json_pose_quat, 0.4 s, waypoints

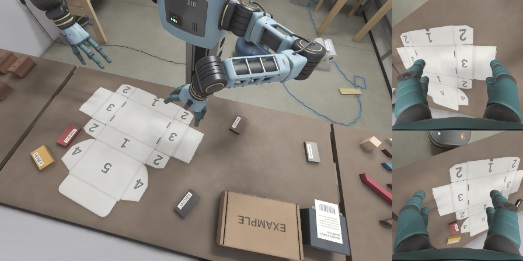R 451 -207 968, 0 34 -94, 0 94 34, 112, tips 19 -66 131, 19 66 131, -19 66 131, -19 -66 131. L 451 213 968, 0 -34 -94, 0 94 -34, 112, tips 19 66 131, 19 -66 131, -19 -66 131, -19 66 131. Base. Camera 743 398 1489, -41 -19 -89, -51 86 6
{"right": {"position": [0.451, -0.207, 0.968], "rotation": [0.001, 0.001, 0.985, 0.175], "gripper": 0.112, "thumb": [0.019, -0.066, 0.131], "index": [0.019, 0.066, 0.131], "middle": [-0.019, 0.066, 0.131], "ring": [-0.019, -0.066, 0.131]}, "left": {"position": [0.451, 0.213, 0.968], "rotation": [0.002, -0.001, -0.985, 0.172], "gripper": 0.112, "thumb": [0.019, 0.066, 0.131], "index": [0.019, -0.066, 0.131], "middle": [-0.019, -0.066, 0.131], "ring": [-0.019, 0.066, 0.131]}, "base": [0.000, 0.000, 0.000]}

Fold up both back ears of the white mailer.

{"right": {"position": [0.457, -0.208, 0.965], "rotation": [-0.002, 0.002, 0.984, 0.175]}, "left": {"position": [0.457, 0.212, 0.965]}, "base": [0.048, -0.015, 0.086]}
